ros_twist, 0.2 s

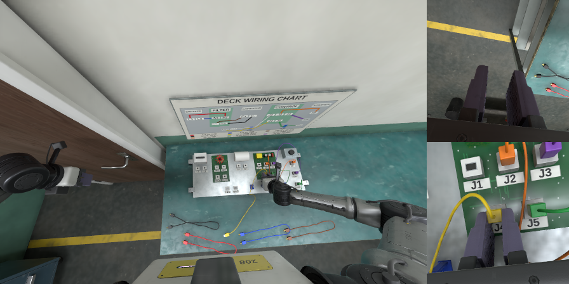R 303 -300 53, 54 0 -84, 0 -100 0, 13. L 300 449 337, 0 0 -100, 0 -100 0, 24. Base. Head -4 69. Camera 216 -4 852, 36 -2 -93, -6 -100 0

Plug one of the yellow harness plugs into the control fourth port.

right_twist: {linear: {x: 0.000, y: 0.000, z: -0.023}, angular: {x: 0.00, y: 0.00, z: 0.00}}
right_gripper: {position: 0.000}
left_twist: {linear: {x: 0.000, y: 0.000, z: 0.000}, angular: {x: 0.00, y: 0.00, z: 0.00}}
left_gripper: {position: 0.024}
cmd_vel: {linear: {x: 0.000, y: 0.000}, angular: {z: 0.00}}
head: {pan: 0.00, tilt: 0.00}
